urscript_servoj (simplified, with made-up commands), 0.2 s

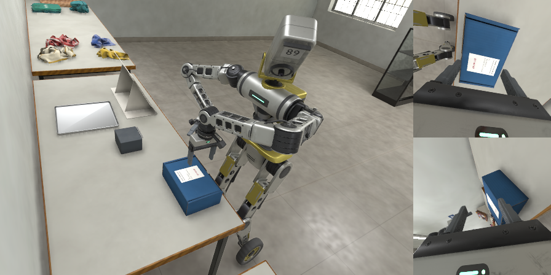R joints 56 70 -125 140 -63 -61 -151, 328 -156 133, 87 43 -23, -26 1 -97, 70. L joints 104 22 -105 102 -80 77 -18, 414 42 199, 2 -1 -100, 100 -9 2, 90. Torso joints 427. Base. Camera 939 657 892, -53 -61 -58, -81 57 14
right: servoj([0.9732, 1.2178, -2.1754, 2.4355, -1.1045, -1.0733, -2.6288])
right: rq_move(93)
left: servoj([1.8159, 0.3771, -1.8389, 1.7732, -1.4005, 1.3463, -0.3089])
left: rq_move(46)
set_torso([0.427])
set_base([0.000, 0.000, 0.0000])

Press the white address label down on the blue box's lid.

halt
